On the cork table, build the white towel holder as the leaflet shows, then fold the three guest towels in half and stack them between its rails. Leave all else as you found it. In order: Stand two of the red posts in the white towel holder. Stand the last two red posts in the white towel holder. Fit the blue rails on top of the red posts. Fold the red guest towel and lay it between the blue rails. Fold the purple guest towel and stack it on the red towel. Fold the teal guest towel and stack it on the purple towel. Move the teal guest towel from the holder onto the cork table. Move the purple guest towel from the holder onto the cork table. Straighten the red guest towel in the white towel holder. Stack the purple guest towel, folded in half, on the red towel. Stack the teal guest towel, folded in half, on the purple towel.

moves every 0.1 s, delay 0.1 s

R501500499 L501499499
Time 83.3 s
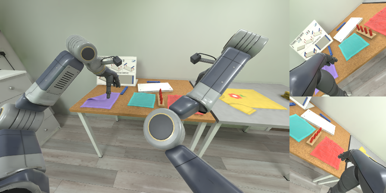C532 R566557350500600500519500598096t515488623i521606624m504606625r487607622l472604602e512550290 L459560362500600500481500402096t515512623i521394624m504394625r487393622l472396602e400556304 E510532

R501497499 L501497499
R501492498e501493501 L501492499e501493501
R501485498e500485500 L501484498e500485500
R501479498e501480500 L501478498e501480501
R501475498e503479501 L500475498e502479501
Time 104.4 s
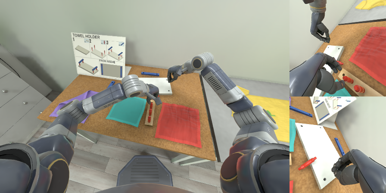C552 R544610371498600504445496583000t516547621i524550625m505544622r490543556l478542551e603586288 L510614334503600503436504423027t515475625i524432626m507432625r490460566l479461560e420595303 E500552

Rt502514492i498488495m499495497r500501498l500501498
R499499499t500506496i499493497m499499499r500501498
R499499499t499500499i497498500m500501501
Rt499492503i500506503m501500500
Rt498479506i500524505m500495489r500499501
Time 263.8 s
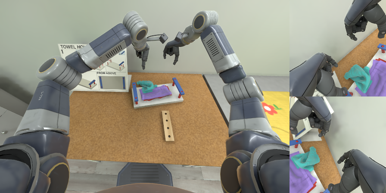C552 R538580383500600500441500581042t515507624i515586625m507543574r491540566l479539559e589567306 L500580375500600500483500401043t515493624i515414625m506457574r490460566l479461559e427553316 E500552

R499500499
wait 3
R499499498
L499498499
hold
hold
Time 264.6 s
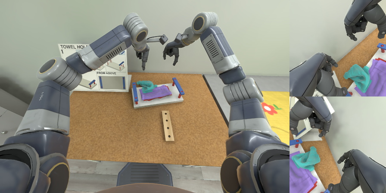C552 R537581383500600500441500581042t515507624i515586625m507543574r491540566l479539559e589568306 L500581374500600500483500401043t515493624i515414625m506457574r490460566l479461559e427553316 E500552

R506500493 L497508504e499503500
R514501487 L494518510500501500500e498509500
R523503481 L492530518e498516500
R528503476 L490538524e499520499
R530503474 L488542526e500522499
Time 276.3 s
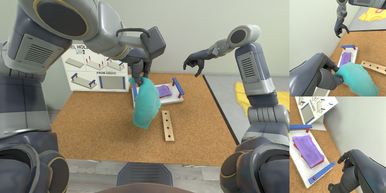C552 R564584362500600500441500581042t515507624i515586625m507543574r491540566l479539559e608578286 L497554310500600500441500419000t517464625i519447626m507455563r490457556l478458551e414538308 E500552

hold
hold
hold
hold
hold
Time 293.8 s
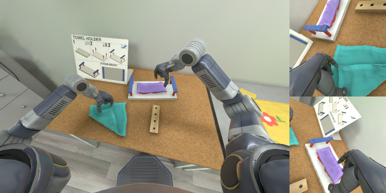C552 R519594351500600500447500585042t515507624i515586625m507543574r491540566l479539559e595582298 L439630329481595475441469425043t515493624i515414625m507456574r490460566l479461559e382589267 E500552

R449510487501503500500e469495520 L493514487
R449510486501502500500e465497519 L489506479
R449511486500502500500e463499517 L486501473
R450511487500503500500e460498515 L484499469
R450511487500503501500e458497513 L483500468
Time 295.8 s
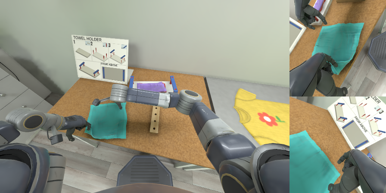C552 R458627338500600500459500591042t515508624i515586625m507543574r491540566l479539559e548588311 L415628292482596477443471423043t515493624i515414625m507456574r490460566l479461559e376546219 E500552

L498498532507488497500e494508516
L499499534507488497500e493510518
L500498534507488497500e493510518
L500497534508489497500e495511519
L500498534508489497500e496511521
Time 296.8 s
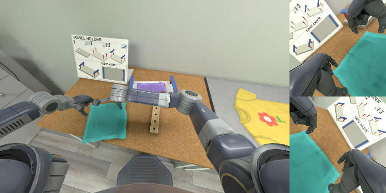C552 R458627338500600500459500591042t515508624i515586625m507543574r491540566l479539559e548588311 L415627329499600498480498402043t515493624i515414625m507456574r490460566l479461559e372553238 E500552

hold
hold
hold
hold
hold
hold
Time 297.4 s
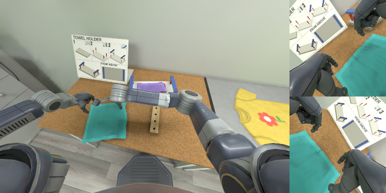C552 R458627338500600500459500591042t515508624i515586625m507543574r491540566l479539559e548588311 L415627332500600500483500401043t515493624i515414625m507456574r490460566l479461559e371556240 E500552

R502500499
hold
R502499500
hold
R501499499
R501501498 L500501499
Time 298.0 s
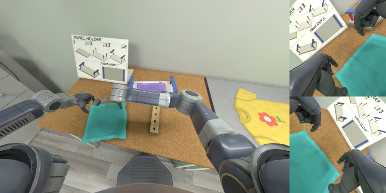C552 R459627338500600500459500591042t515508624i515586625m507543574r491540566l479539559e548588311 L415627332500600500483500401043t515493624i515414625m507456574r490460566l479461559e371556240 E500552

R501507498499501500500 L501507499498500500500
R502513497498501499500 L502513499497501501500e499503509
R503518496499501499500 L502518499e499506509
R503520496500502500500 L502519499500501500500
R503516497 L502516499
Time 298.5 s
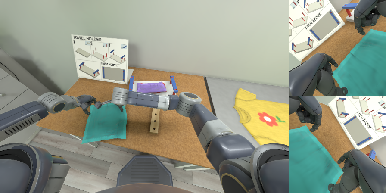C552 R460633337501600498461502592042t515508624i515586625m507543574r491540566l479539559e548590310 L416633332499600497482497402043t515493624i515414625m507456574r490460566l479461559e371558243 E500552

R502511498500501500500 L501511498
R501509499 L501508499
R501508499 L501507499
R501504499 L501505499
hold
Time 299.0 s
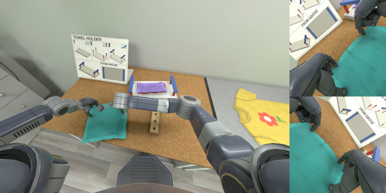C552 R460638336501600498462502592042t515508624i515586625m507543574r491540566l479539559e549594308 L416638332500600498482498402043t515493624i515414625m507456574r490460566l479461559e372563243 E500552

hold
Li501499501
Rt500504500i500496500 Lt500495500i501506501
R501502498t500512500i500488500 L501502497t500488500i501513500
R501501496 L502502496498501500500t500488500i500512500
R501501494499499500500t500510500i501500500 L502502494t500490500i501500500
R501502494t500509500 L502502493498501501500t500491500i501499500
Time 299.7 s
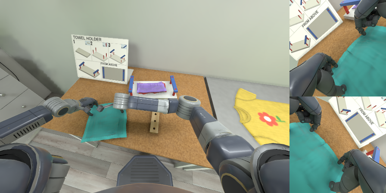C552 R460638336501600499462501592033t515515624i514583625m507543574r491540566l479539559e549594308 L416638332500600499481499402033t515484624i514416625m507456574r490460566l479461559e371563243 E500552

R500502493499498500500t500509500 L502502492499502501500t500492500
R499501494t500509500 L503502493499502500500t500492500i502501500
R499501495t501510500 L503502494t501491500i502501500
R499502495500498500500t502506500e500497501 L504502495499501500500t501491500
R499502494t503514496i501482499m500500499r499500499l500500499 L504502495499502500500t502489497i502517500m500500499r500500498l500500499
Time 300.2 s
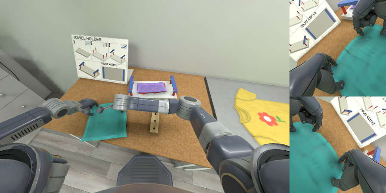C552 R459638334501600498460502592026t513525625i515587625m507543574r491540566l479539559e549595308 L416638330499600498479498402026t514473624i514410625m507456574r490460566l479461559e371562241 E500552

R499502495t506527490i503468495m500500497r500500497l500500497 L504502495t504476491i503533497m500500497r500500497l500500497
R499502495499499500500t507535484i505459489r500500497l501500497 L503502495t506467484i505544490
R500501494499498500500t504527487i504467489m500500497r500500497 L502502493499502500500t504474487i505538489m500500497r500500497l501500497
R501499494t502519491m500500497r500500497l501501498 L502500493499502500500t502483492i503524491m500500497r500500497
R501499494500499500500t502520491i503478491m500500497r500500497l500500498 L503500493t502483492m500500497r500500497l501499498
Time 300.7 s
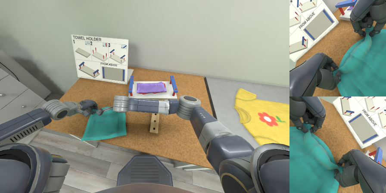C552 R459639332501600498457502590000t517547618i517562622m507544571r490540563l479539556e549594308 L417639328500600498477498403000t517450617i516436623m507456571r490460563l479461556e372562240 E500552

R500500495500499500500t504522490i505476490m500500497r500500497l500500498 L502500494499501500500t503482491i505525490m500500497r500500497l500500498
R500500495500499500500t504522489i505474489m500500497r500500497l500500498 L502501495t503480490i505528488m500500497l500500498
R500500496500499500500t504523488i505472488m500500497l500501498 Lt502480490m500500497r500499497l500500498
Ri506471487m500500497r500501498l500501498 L503501497500501500500t500480489m500500497l500499498
Rt504523487i506470487 Li499529487m500500497
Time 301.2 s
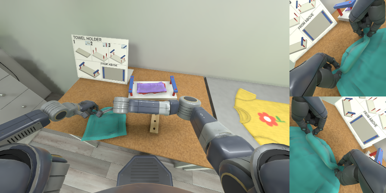C552 R459639330501600498456502590000t516550619i515565624m507544566r490540558l479540553e549595308 L418639326500600498475498403000t519448618i521435624m507456566r490460559l479460553e372561239 E500552

Rm500501498l500501499 Lm500499498r499499499l500499499
Rt504523487r499501499l500501499 Lr499499499l500499499
Rt503520490i505473489 Lt501484492i500526489m500499499
R501500499t503515493i504479492r500501499 L500501500t500489495i499521492r500499499l500499499
Rt502511495i503482494r500501499 L499500500t500493497i499517494
R500499500t501508497i502485495r500502499 Lt502495499i502515496r500498499
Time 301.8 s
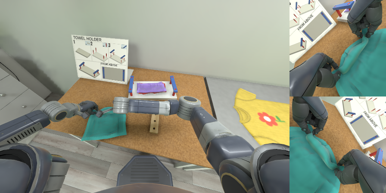C552 R459639330501600498456502590000t516550620i515565624m507545563r490541557l478542551e549595308 L418639326500600498474498403000t515447619i516434625m507455563r490458557l478458551e371562239 E500552

Rt501506498i502487496 Lt502497500i502513497
Rt501505499i502488497 Lt502498500i501511497
R501497500t501504499i502489497 L500498499t501498500
R501489499501500501500i501490497 L500489499501500500500t501498500
R501481499502500501500 L500481499502500500500i501510497
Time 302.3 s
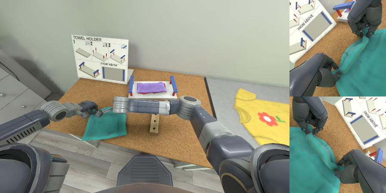C552 R459638330501600498456502590000t516549621i516565625m507545563r490543556l478542551e549594308 L418638326500600498474498403000t515448620i516434625m507455562r490457556l478458550e371561239 E500552

R501478499t500504499e500496502 L501478499502500500500e500484497
R501481499t501503499e498490505 L501481499
R501490499 L501489499
Ri502491498 Lt501497499
hold
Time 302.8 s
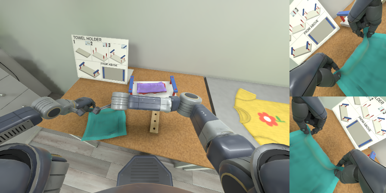C552 R459630330500600500456500590000t516548622i515565624m507545563r490543556l478542551e549591310 L418630326500600500474500403000t515450621i516435625m507455562r490457556l478458550e372554237 E500552

R501499499
hold
hold
Lt501498499i500507498e500496503
Rt500504499i501493498 Le500489505
Lt501499500i500506499e501482509
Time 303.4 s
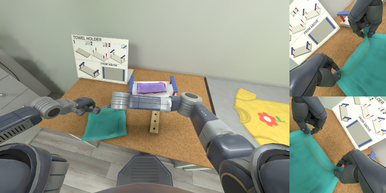C552 R459630330500600500456500590000t516547622i516564625m507545563r490543556l478542551e549591310 L418630325500600500474500403000t515450621i516435625m507455562r490457556l478458550e372554237 E500552

R501499499t500503499i500494498 L502498499e502480510
R504491499 L505491499e502482507
R509481499 L509481500t501497499i501506498e502483503
R514469500 L514469500
R518459500 L519459500e504483501
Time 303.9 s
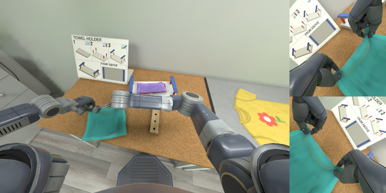C552 R460626330500600500456500590000t516547623i515563624m507545563r490543556l478542551e550589310 L420626326500600500474500403000t514451622i515436625m507455562r490457556l478458550e373544240 E500552

R521453499500501500500 L521453501500501500500e501495499
R522452500i501495499 L521452501e498506500
R521452500 L521452500e498507506
R521451500 L521452501e499503513
R523452502500501500500 L523452504500501500500e499503523
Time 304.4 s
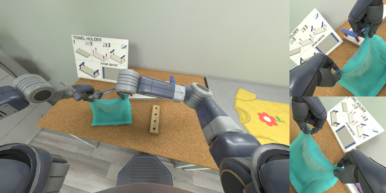C552 R471601330500600500457500590000t516547623i516563625m507545563r490543556l478542551e556579314 L430601326500600500474500404000t514451622i515436625m507455562r490457556l478458550e373541240 E500552

R525454505 L525453507e499508534
R527456510 L527456512500501500500e502511547
R529460516e522469501 L529460516e508508556
R530466522500501500500e527471499 L531466522e514506561
R531472526e524482497 L531472526e521509563
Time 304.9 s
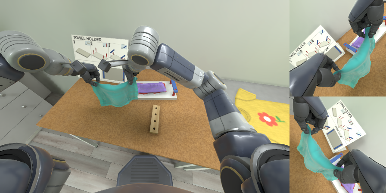C552 R484577335500600500457500590000t516547623i516563625m507545563r490543556l478542551e564565316 L444577332500600500472500404000t514451622i515436625m507455562r490457556l478458550e375544261 E500552

R531479529 L531479529e527511561
R531485532 L531485532500501500500e529503551
R531490535 L531490535e529492540
R530494536 L530494536
R529497537 L529497537
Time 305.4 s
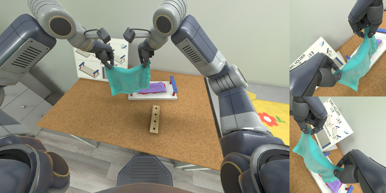C552 R501566352500600500458500591000t516547623i516563625m507545563r490543556l478542551e575560313 L460566348500600499471499404000t514451622i515436625m507455562r490457556l478458550e389546290 E500552

R529499538 L529499538
R528500538 L528500538e533494526
R528500538 L528500538e535493524
R528499537 L528499538
R528499537 L528499538
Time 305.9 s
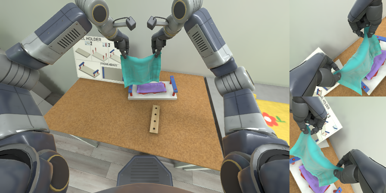C552 R517566373500600499458500591000t516547623i516563625m507545563r490543556l478542551e579560311 L476566370500600499471499404000t514451622i515436625m507455562r490457556l478458550e406542305 E500552

R528499536 L527499538
R526499535 L526499536
R521499528 L520499528
R514499519501501499500 L514499520
R506499508 L506499510
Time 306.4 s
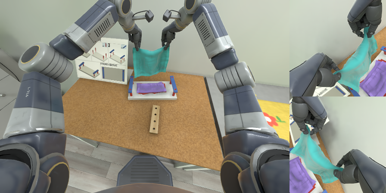C552 R531566392499600499458500591000t516547623i516563625m507545563r490543556l478542551e576556312 L490566389500600499471499404000t514451622i515436625m507455562r490457556l478458550e428541314 E500552

R501499501 L501499502
hold
hold
hold
hold
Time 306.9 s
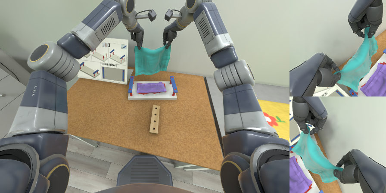C552 R533566395500600500459500591000t516547623i516563625m507545563r490543556l478542551e575555313 L492566392500600500471500404000t514451622i515436625m507455562r490457556l478458550e432541315 E500552

hold
R499499498
hold
R499499498
hold
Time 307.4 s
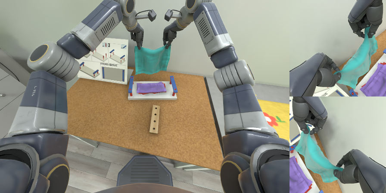C552 R533566395500600500459500591000t516547623i516563625m507545563r490543556l478542551e575555313 L492566392500600500471500404000t514451622i515436625m507455562r490457556l478458550e432541315 E500552

hold
hold
hold
hold
hold
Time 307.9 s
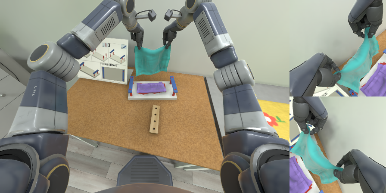C552 R533566395500600500459500591000t516547623i516563625m507545563r490543556l478542551e575555313 L492566392500600500471500404000t514451622i515436625m507455562r490457556l478458550e432541315 E500552

hold
hold
hold
hold
hold
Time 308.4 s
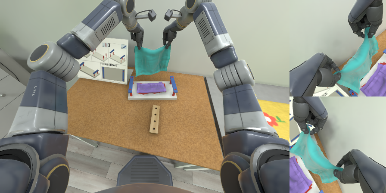C552 R533566395500600500459500591000t516547623i516563625m507545563r490543556l478542551e575555313 L492566392500600500471500404000t514451622i515436625m507455562r490457556l478458550e432541315 E500552

hold
hold
hold
R500509499 L500509499e500503501
R500521499 L500521499e496508501
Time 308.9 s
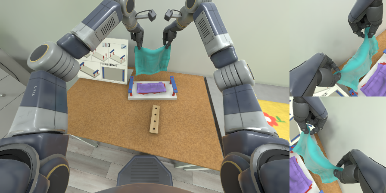C552 R533566395500600500459500591000t516547623i516563625m507545563r490543556l478542551e575555313 L492566392500600500471500404000t514451622i515436625m507455562r490457556l478458550e432541315 E500552

R500530499 L499531499
R500534499 L500535499
R500536498 L500537498
R500536497 L500537497
R500534490 L501534490e491516499
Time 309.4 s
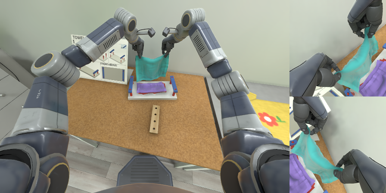C552 R533582395500600500459500591000t516547623i516563625m507545563r490543556l478542551e578566311 L492582392500600500471500404000t514451622i515436625m507455562r490457556l478458550e428549315 E500552

R501532481e514525489 L501531481
R502527471 L500527471
R501523463 L501524464
R502522461 L502522461
R502522461 L502521461
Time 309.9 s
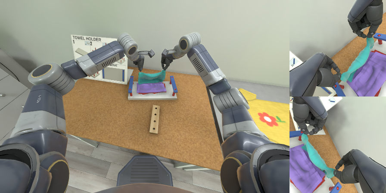C552 R533599383500600501459500591000t516547623i516563625m507545563r490543556l478542551e587582303 L493599381500600500471500404000t514451622i515436625m507455562r490457556l478458550e419557313 E500552

R501522461 L502522461e486511493
R502522461 L501522461e489508494
R502522462e512523475 L501522461e490510494
R501521464 L502521463e492511495
R501516470 L502517470
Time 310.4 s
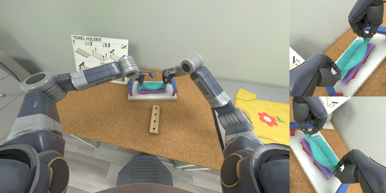C552 R534611363500600501459499591000t516547623i516563625m507545563r490543556l478542551e594596290 L494611360500600501471501404000t514451622i515436625m507455562r490457556l478458550e411563309 E500552

R501512478 L501512479
R500506488 L500506489
L499502496
hold
hold
